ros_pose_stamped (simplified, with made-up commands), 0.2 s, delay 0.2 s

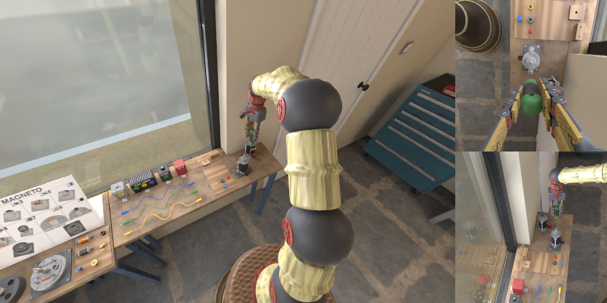R 666 -112 299, 0 0 -100, 94 33 0, 31. Camera 55 172 952, 63 -16 -76, -24 -97 0
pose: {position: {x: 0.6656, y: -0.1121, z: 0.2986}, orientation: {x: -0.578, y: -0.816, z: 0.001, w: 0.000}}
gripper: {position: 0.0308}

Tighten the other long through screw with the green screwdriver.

pose: {position: {x: 0.6626, y: -0.1123, z: 0.2987}, orientation: {x: -0.139, y: -0.990, z: 0.001, w: 0.000}}
gripper: {position: 0.0182}
